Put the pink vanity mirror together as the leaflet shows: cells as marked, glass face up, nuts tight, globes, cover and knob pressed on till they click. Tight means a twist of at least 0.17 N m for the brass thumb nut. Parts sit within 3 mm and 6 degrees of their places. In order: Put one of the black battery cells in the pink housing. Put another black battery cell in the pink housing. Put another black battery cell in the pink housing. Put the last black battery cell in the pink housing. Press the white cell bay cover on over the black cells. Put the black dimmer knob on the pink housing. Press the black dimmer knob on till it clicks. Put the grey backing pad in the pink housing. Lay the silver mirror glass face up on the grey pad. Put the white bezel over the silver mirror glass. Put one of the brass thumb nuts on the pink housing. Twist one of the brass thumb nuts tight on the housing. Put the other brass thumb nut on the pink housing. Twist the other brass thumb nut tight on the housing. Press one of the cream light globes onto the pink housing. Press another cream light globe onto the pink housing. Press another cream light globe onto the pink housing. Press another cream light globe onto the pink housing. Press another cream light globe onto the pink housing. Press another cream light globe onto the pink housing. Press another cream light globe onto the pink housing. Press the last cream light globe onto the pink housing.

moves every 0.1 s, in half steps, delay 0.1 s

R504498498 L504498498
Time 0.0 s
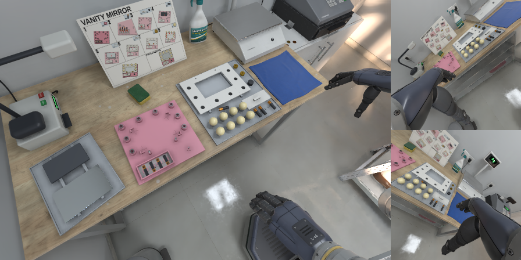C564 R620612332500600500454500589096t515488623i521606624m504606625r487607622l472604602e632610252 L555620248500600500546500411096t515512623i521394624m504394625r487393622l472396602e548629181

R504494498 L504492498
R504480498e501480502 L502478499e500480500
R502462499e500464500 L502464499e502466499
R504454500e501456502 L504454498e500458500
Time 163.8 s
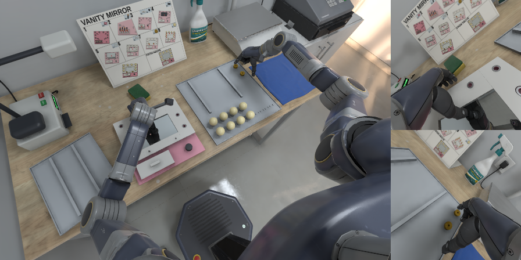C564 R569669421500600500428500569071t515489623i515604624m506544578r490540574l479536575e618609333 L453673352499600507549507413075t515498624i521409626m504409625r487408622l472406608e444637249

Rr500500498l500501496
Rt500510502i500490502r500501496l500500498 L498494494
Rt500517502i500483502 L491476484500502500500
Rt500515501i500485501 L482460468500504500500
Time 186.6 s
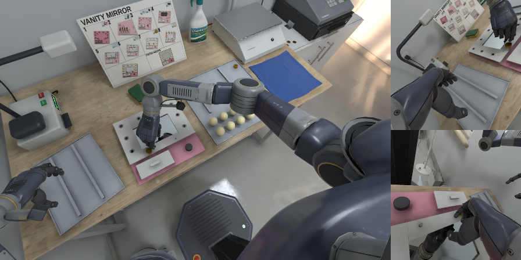C564 R467671318500600500474500404023t515520625i515572625m507544574r490541566l478539559e544612333 L402642268500600501518501402074t515498625i521409626m504409625r487408622l472406608e441631187

R487498469
R478498479
R477498492i500501500
R475498502i499503500
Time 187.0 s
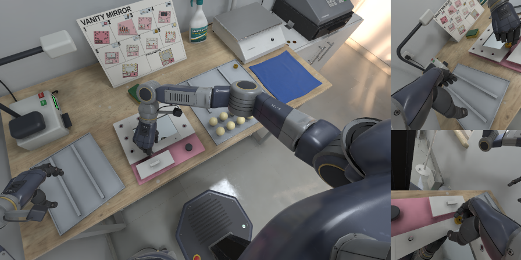C564 R464671312501600500474500403023t515520625i516573625m507544574r490541566l478539559e543613331 L402642268500600501518501402074t515498625i521409626m504409625r487408622l472406608e441630187

R476498510
R482498514i499497500
R489498520i499495500
R497498523i499493500
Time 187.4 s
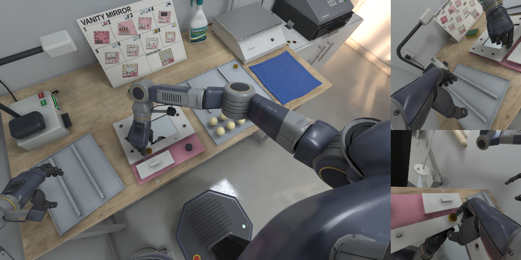C564 R459671313500600500474500403026t515520624i515578626m507544574r490541566l478539559e537611328 L402643268500600501518501402074t515498625i521409626m504409625r487408622l472406608e441630187

R505498526
R514498527i501492499
R526498526i502492499
R536500519i502492499
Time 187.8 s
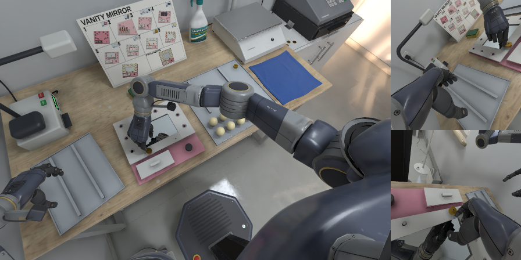C564 R459671319500600500474500404024t515520624i514574625m507544574r490541566l478539559e536610327 L402643268500600501518501402074t515498625i521409626m504409625r487408622l472406608e441630187

R540500502i501498500e536506524
R536498482i500502500
R521498467i500504501
R503498462i500503500
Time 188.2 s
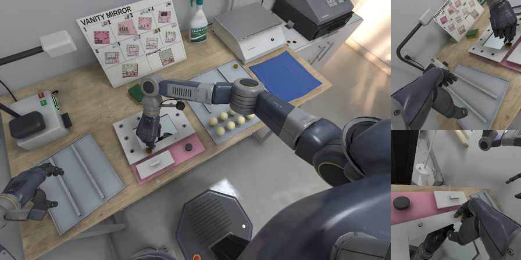C564 R467671318500600500474500404023t515520625i515571625m507544574r490541566l478539559e544612332 L402642268500600501517501402074t515498625i521409626m504409625r487408622l472406608e442630187

R489500468
R478500479
R477498492i499501500
R477496501
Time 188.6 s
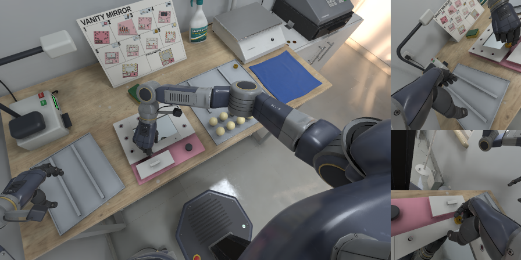C564 R464671312501600500474500403024t515520625i516573625m507544574r490541566l478539559e542613331 L402642268500600501518501402074t515498625i521409626m504409625r487408622l472406608e442630187

R478498509i498499500
R482498514
R489498520i499495500
R495498524i500494500
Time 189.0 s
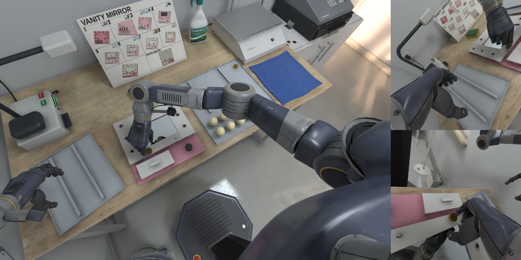C564 R459671313501600500474500403026t515520624i514578626m507544574r490541566l478539559e537611328 L402643268500600501518501402074t515498625i521409626m504409625r487408622l472406608e441630187

R505498528i501493500
R514498527i501493499
R526498526i502492499
R536498519i502493499
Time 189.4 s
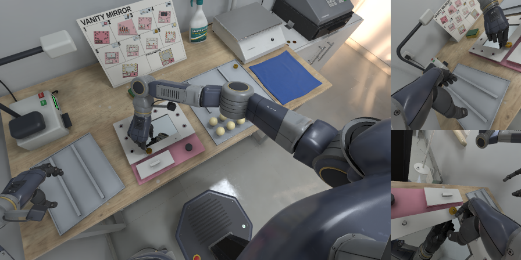C564 R459671319500600500474500404024t515520624i514574625m507544574r490541566l478539559e536610327 L402643268500600501518500402074t515498625i521409626m504409625r487408622l472406608e441630187

R539500501i501499500e537508526
R536500482i500503500
R521498467
R503498462
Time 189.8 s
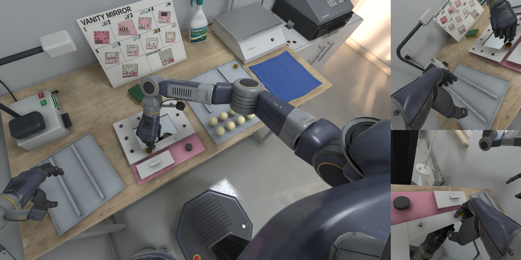C564 R467671318500600500474500404023t515520625i515572625m507544574r490541566l478539559e544612333 L402642268500600500518500402074t515498625i521409626m504409625r487408622l472406608e441631187

R489498468
R478500479
R477498492
R475498498i498502501
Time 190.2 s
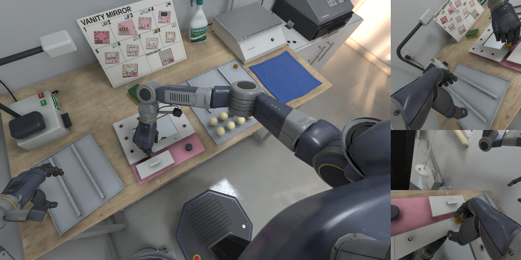C564 R464671312501600500474500403023t515520625i516573625m507544574r490541566l478539559e543613331 L402642268500600501518501402074t515498625i521409626m504409625r487408622l472406608e441630187

R481498491
R490498481i498497500
R497498484i500498500
hold
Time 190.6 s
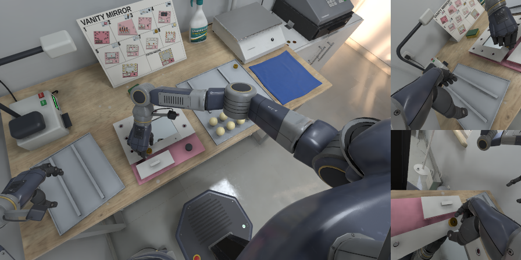C564 R460671309500600500474500403024t515520624i514574626m507544574r490541566l478539559e539612329 L402643268500600500518500402074t515498625i521409626m504409625r487408622l472406608e441630187

hold
hold
R506500508
R505500517
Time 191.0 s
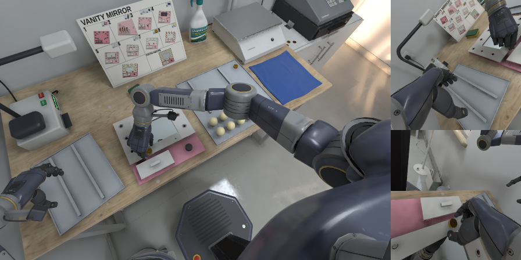C564 R460671309500600500474500403024t515520624i515574626m507544574r490541566l478539559e539612328 L402642268500600501518501402074t515498625i521409626m504409625r487408622l472406608e441630187

R500498522
R494498522
R494498522
R497498523i501494499
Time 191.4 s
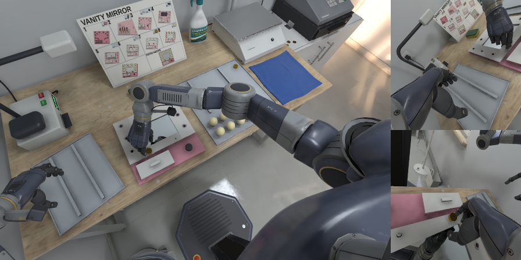C564 R459671314500600500474500403026t515520624i514578626m507544574r490541566l478539559e537611328 L402642268500600501518501402074t515498625i521409626m504409625r487408622l472406608e441630187

R503498527
R512500528i501492499
R526500526i501492499e514494513
R538498518i501493499
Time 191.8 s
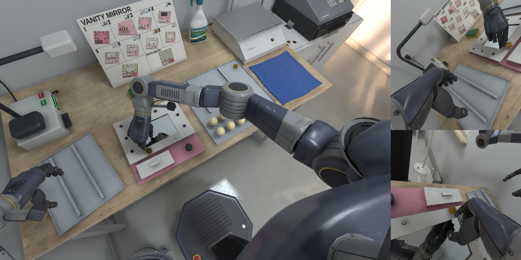C564 R459671319500600500474500404024t515520624i515574625m507544574r490541566l478539559e535610327 L402643268500600501518500402074t515498625i521409626m504409625r487408622l472406608e441630187

R539498499i500499500
R535500481i500503501
R521498467
R503498462i500502500
